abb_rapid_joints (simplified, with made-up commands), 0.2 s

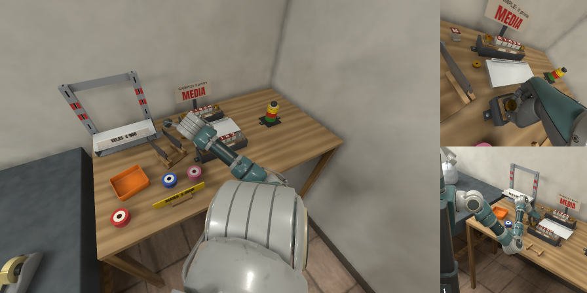R joints -14 37 35 110 6 -100 65, 316 -570 877, 1 1 -100, 0 -100 -1, 12, tips 14 28 124, 16 68 126, 6 43 66, -9 40 59, -22 39 53. Torso joints 724. Base. Head -72 47. Camera 76 -81 1446, 22 -65 -73, -95 -32 0
MoveAbsJ [-14.3,36.5,35.0,110.4,5.8,-99.8,65.5], v10, fine, tool0;
g_MoveTo 12.1;
Set_thumb [13.9,28.3,124.3];
Set_index [15.6,67.5,125.5];
Set_middle [6.2,43.3,66.0];
Set_ring [-9.4,39.6,58.7];
Set_little [-21.6,39.4,52.9];
Set_torso [724.1];
Set_base [0.0,0.0,0.0];
Set_head [-71.6,46.6];

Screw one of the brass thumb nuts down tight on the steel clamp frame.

MoveAbsJ [-24.1,37.3,41.7,112.6,19.1,-84.6,47.9], v200, fine, tool0;
g_MoveTo 13.1;
Set_thumb [14.3,27.9,124.3];
Set_index [15.6,68.3,125.5];
Set_middle [6.2,43.4,65.4];
Set_ring [-9.5,39.6,58.7];
Set_little [-20.9,40.1,52.3];
Set_head [-71.5,46.6];
